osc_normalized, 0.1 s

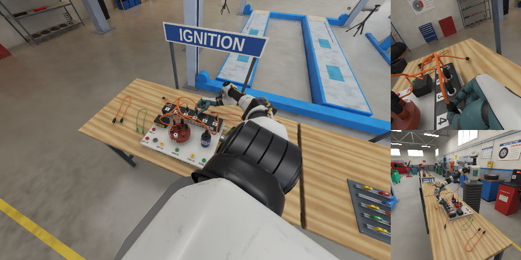R 378 -531 110, 21 79 -57, 97 -25 0, 2, tips 16 36 123, 17 61 125, 7 45 62, -10 43 56, -22 42 50. Base. Head -52 55. Camera 34 -61 736, 35 -45 -82, -79 -61 0

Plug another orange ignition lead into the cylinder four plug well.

[0.003, -0.003, 0.008, 0.000, 0.000, 0.000, 1.00, -0.008, -0.064, 0.019, -0.008, 0.069, 0.019, 0.000, 0.000, 0.000, 0.000, 0.000, 0.000, 0.000, 0.000, 0.000, 0.000, 0.000, 0.000, 0.000, 0.000]
